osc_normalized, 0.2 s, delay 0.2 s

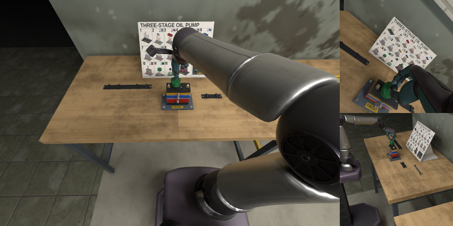R 503 137 192, 3 0 -100, 100 4 3, 12, tips 15 32 124, 23 59 125, 6 59 125, -10 42 56, -22 42 51. Camera 13 155 593, 57 1 -82, 2 -100 0

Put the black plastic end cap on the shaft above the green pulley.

[0.005, 0.005, -0.024, 0.000, 0.000, 0.000, 1.00, 0.000, 0.000, 0.000, 0.000, 0.000, 0.000, 0.000, 0.000, 0.000, 0.000, 0.000, 0.000, 0.000, 0.000, 0.000]
